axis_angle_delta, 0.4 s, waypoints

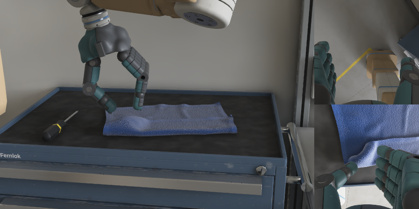R 291 -535 87, -15 -22 -96, -54 -80 27, 43, tips 0 -35 180, 43 33 183, 14 33 183, -14 33 183, -43 33 183. L 652 242 98, 0 0 -100, 0 -100 0, 156, tips 0 97 180, 43 -93 183, 14 -93 183, -14 -93 183, -43 -93 183. Camera -586 -41 407, 79 -53 -32, -56 -82 -3

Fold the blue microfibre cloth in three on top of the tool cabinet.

right position: 0.2 -1.6 -1.2; rotation: 0.40 -0.17 -0.90 26.1; gripper: 5.8; thumb: 0.0 -0.8 0.0; index: 0.0 0.7 0.0; middle: 0.0 0.7 0.0; ring: 0.0 0.7 0.0; little: 0.0 0.7 0.0
left position: 0.0 0.0 0.0
